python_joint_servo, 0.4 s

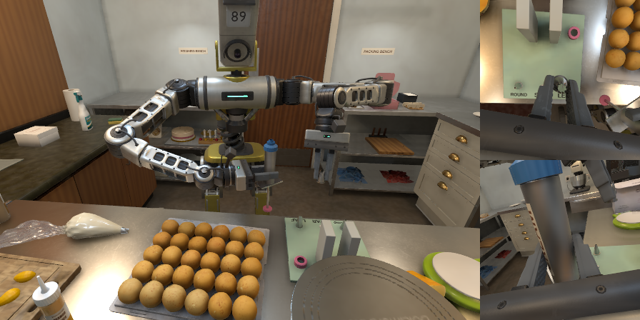R joints 68 34 -98 103 9 27 -125, 369 91 189, -9 100 0, 100 9 0, 33. L joints 98 59 -91 117 -96 78 -141, 457 209 221, 33 -11 -94, -34 -94 0, 17. Torso joints 437. Base. Camera 1041 -57 560, -90 6 -44, 7 100 0
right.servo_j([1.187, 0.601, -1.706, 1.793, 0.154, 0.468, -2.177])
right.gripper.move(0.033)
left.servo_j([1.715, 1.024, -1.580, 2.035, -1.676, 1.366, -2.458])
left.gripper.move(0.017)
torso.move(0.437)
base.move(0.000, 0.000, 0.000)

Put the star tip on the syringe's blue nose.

right.servo_j([1.188, 0.602, -1.705, 1.795, 0.155, 0.466, -2.177])
right.gripper.move(0.000)
left.servo_j([1.884, 0.890, -1.506, 2.112, -1.516, 1.512, -2.248])
left.gripper.move(0.012)
